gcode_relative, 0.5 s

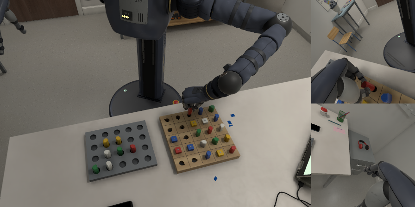R 475 -294 1062, 0 0 -100, 100 0 0, 96, tips 15 -12 123, 21 106 124, 4 106 125, -13 107 122, -28 104 102. L 373 321 818, 0 -1 -100, 10 99 -1, 4, tips 15 -33 124, 16 -59 126, 6 -45 63, -10 -42 56, -22 -42 51. Camera 944 346 1526, -60 -18 -78, -30 96 1

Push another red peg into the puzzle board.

T2 G91 G1 X0.5 Y1.4 Z-6.8 A-0.2 B-0.6 C-1.0 S0.0
